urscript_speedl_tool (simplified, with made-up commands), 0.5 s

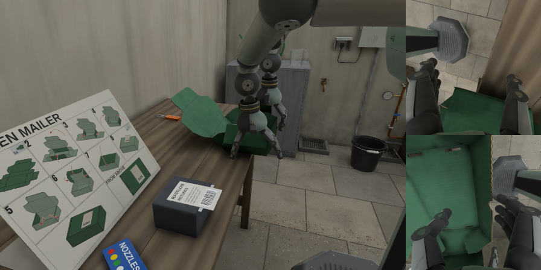R 247 381 900, 5 100 -2, 94 -6 -33, 84, tips 0 -52 145, 23 50 146, 0 50 146, -23 50 147. L 168 407 717, 17 98 -7, -97 18 18, 126, tips 0 76 145, 23 -74 147, 0 -74 147, -23 -74 147. Base. Camera 460, -1 43 90, 100 1 0

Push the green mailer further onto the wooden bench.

right: speedl(in_tool([-0.005, -0.042, 0.084, -0.12, 0.00, -0.08]), a=5)
right: rq_move(83)
right: set_thumb([0.000, 0.000, 0.000])
right: set_index([0.000, 0.000, 0.000])
right: set_middle([0.000, 0.000, 0.000])
right: set_ring([0.000, 0.000, 0.000])
left: speedl(in_tool([-0.001, 0.005, -0.001, 0.00, 0.00, 0.00]), a=5)
left: rq_move(0)
left: set_thumb([0.000, 0.000, 0.000])
left: set_index([0.000, 0.000, 0.000])
left: set_middle([0.000, 0.000, 0.000])
left: set_ring([0.000, 0.000, 0.000])
set_base([0.000, 0.000, 0.000])
